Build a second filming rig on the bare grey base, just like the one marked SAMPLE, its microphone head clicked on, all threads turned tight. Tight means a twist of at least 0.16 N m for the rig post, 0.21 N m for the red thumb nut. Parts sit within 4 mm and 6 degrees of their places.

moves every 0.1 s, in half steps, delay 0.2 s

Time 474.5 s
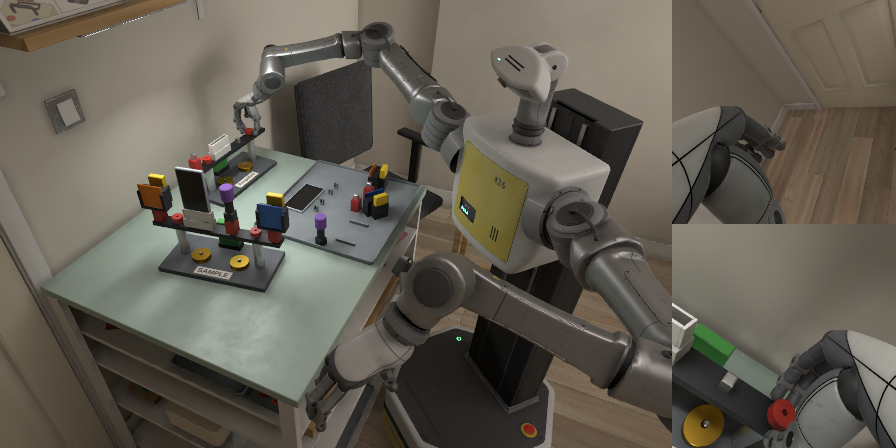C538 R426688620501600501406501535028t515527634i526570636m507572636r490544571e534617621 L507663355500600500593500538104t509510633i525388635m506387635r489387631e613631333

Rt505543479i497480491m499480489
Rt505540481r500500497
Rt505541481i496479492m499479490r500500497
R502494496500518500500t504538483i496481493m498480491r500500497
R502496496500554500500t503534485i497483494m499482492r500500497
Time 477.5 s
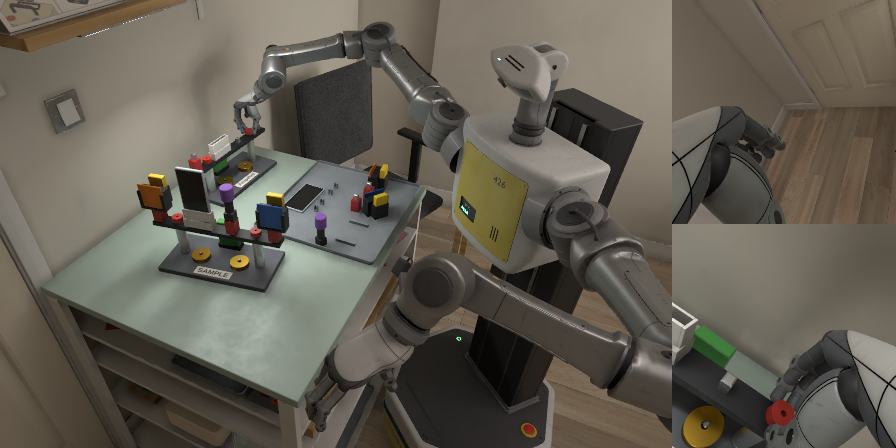C538 R426688620500600499414500552022t515531633i525569635m506570635r490544568e532617620 L507664355500600500593500538104t509510633i525388635m506387635r489387631e613631333

R504496500502448501500t500498500i500503500m500502500
R501496503502470501500m500502500
Ri500501499
Rm500501500
Rt500501501i501498501m501498501r500500503
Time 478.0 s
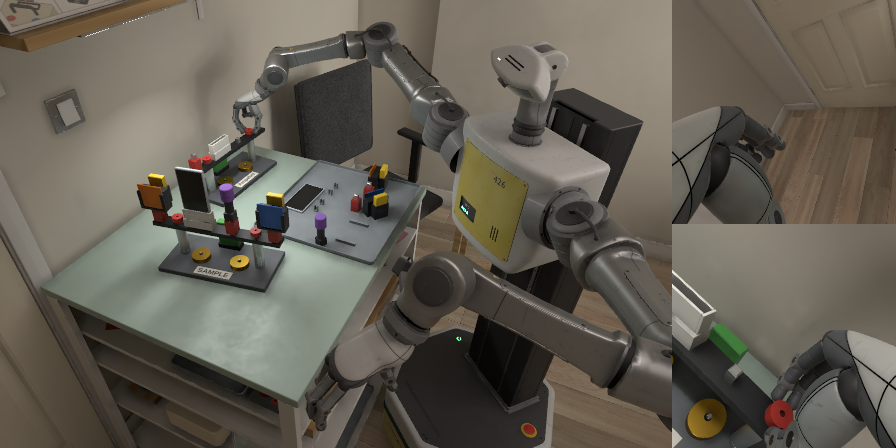C538 R426688621500600500404500526027t515529633i525572635m506573634r490544568e534617621 L507663355500600500593500538104t509510633i525388635m506387635r489387631e613631333

Rt501505501i500494501m501495501
Rt501508501i500492501m501491501
Rt500499500i500496500m500495500
Rt501509497i499496498m500496498
Rt503527490i498488495m499489494r500500497
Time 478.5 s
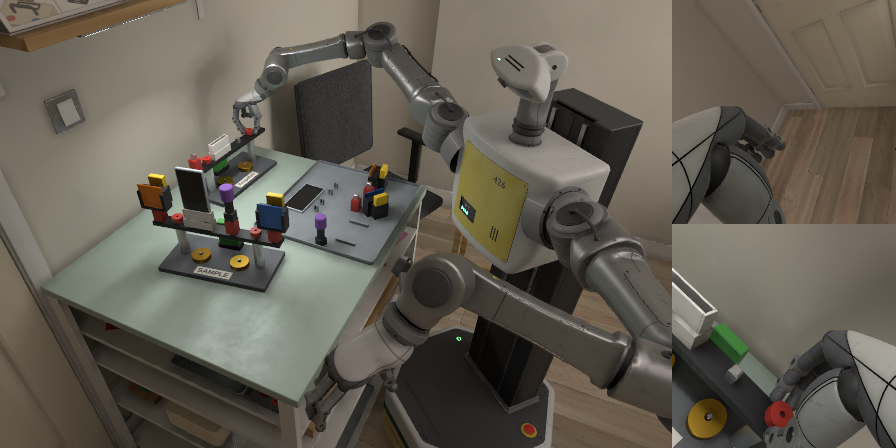C538 R426687621500600500404500527022t515530635i526568636m507569636r490544571e535617621 L507663355500600500593500538104t509510633i525388635m506387635r489387631e613631333

Rt505542481i497481492m499482490
Rt506545478i496478491m499479489r500500497
R503496499500510500500t506544478i496478491r500500497
R503496499500526500500t506544478m499478489r500500497
R503496499500538500500t506544478r500500497
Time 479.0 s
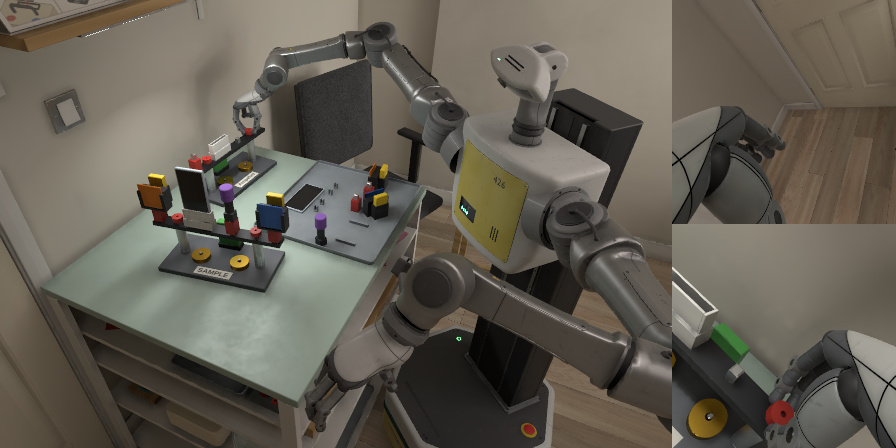C538 R426688620500600500404500527018t516533634i525566635m506568635r490544568e534617621 L507663355500600500593500538104t509510633i525388635m506387635r489387631e613631333

R503496499500542500500t505543478r500500497
R502496501500542500500t505542479r500501497
R502496501500542500500t505542479m503481490r500501497
R502496501502542501500t505541479
R503496499502542501500t504540480r499501498e466492479
